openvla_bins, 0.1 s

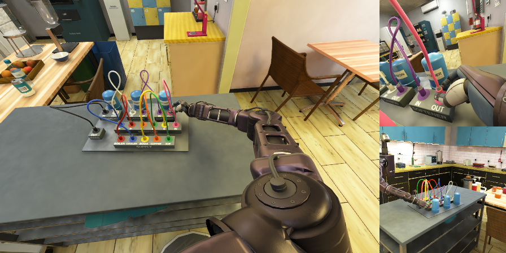R -97 -84 775, -84 34 43, 0 -78 63, 1, tips 14 30 104, 13 50 105, 6 38 53, -8 36 47, -18 35 43. Base. Head -36 49. Camera 586, 0 -66 -75

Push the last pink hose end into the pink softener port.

128 130 130 128 128 128 1 128 128 128 128 128 128 128 128 128 128 128 128 128 128 128 128 128 128 128 128
